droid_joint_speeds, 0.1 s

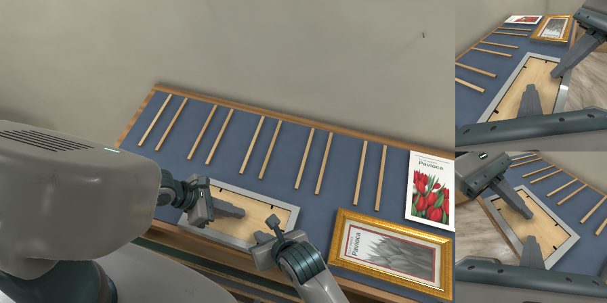R joints 5 32 -40 129 -158 68 9, 464 -80 43, 48 45 -75, 69 -73 0, 0. L joints 15 26 -44 115 -141 58 -12, 512 -9 43, 36 -65 -67, -88 -48 0, 0. Torso joints 774. Base. Camera -16 -173 1004, 59 22 -78, 34 -94 -1

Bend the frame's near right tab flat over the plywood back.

[-0.02, 0.00, 0.00, -0.05, -0.01, -0.06, -0.02, 1.00, 0.00, 0.00, 0.00, 0.00, 0.00, 0.00, 0.00, 1.00, 0.000, 0.000, 0.000, 0.00]
